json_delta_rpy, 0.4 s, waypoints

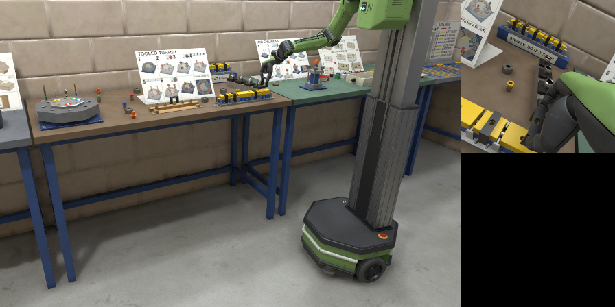R 386 -482 985, 20 -1 -98, 20 -98 5, 27, tips 13 18 124, 14 74 125, 6 45 62, -10 43 56. Base. Camera 1254 1507 1472, -29 -86 -41, -95 31 3

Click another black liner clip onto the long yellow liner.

{"arm": {"position": {"x": 0.0, "y": 2.9, "z": -11.4}, "rotation": {"roll": 0.5, "pitch": 0.5, "yaw": 1.5}, "grip": 0.12, "thumb": {"thumb_x": 3.4, "thumb_y": 32.0, "thumb_z": -9.0}, "index": {"index_x": 5.1, "index_y": -31.7, "index_z": -9.7}, "middle": {"middle_x": 0.0, "middle_y": -0.8, "middle_z": 0.8}, "ring": {"ring_x": 0.0, "ring_y": -0.8, "ring_z": 0.8}}}
